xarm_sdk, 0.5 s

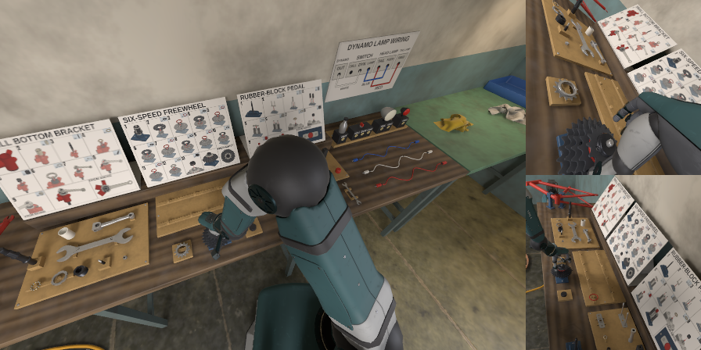R 334 399 82, 14 5 -99, 48 87 11, 55, tips 14 -1 124, 15 93 125, 6 44 74. Base. Camera 16 180 796, 64 7 -77, 10 -99 0
arm.set_servo_cartesian([334.4, 399.1, 82.4, 173.6, 5.9, 150.5])
arm.set_gripper_position(486)
arm.move_thumb(13.6, -1.3, 124.2)
arm.move_index(15.3, 93.4, 125.4)
arm.move_middle(6.1, 43.7, 74.3)
base.move(0.0, 0.0, 0.0)

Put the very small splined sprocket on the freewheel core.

arm.set_servo_cartesian([330.1, 391.5, 87.6, 173.4, 5.9, 150.5])
arm.set_gripper_position(419)
arm.move_thumb(16.3, 5.8, 125.0)
arm.move_index(15.3, 93.3, 125.4)
arm.move_middle(6.2, 43.7, 74.4)
